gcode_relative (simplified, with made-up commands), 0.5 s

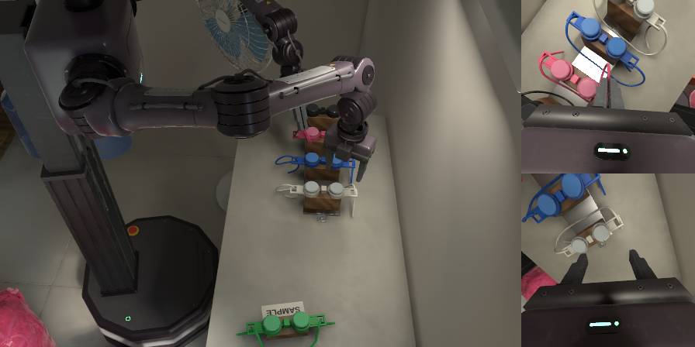R 602 -209 178, 0 0 -100, 80 -60 0, 70. L 543 16 123, 16 -48 -86, -95 -31 0, 3. Base. Camera 304 -945 1057, 8 65 -76, 99 -13 -1

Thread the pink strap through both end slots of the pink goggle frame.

T2 G91 G1 X-5.5 Y12.5 Z-29.0 A0.0 B0.0 C0.0 S0.0
